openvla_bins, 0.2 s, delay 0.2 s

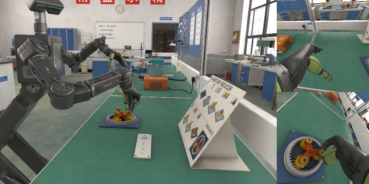R -47 93 1200, -2 98 20, 37 -18 91, 18, tips 15 30 124, 23 63 125, 6 63 126, -10 40 62, -21 40 56. L -143 -179 1595, 17 93 -34, -95 5 -32, 96, tips 15 12 123, 21 -106 124, 4 -106 125, -13 -107 122, -28 -104 102. Base. Camera 399, 2 -98 -20

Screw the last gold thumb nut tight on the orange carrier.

128 128 128 127 212 146 8 128 128 128 128 128 128 128 128 128 128 128 127 128 128 127 128 128 128 128 128 128 255 128 128 128 128 128 128 128 128 128 128 128 128 128 128 128 128 128 128
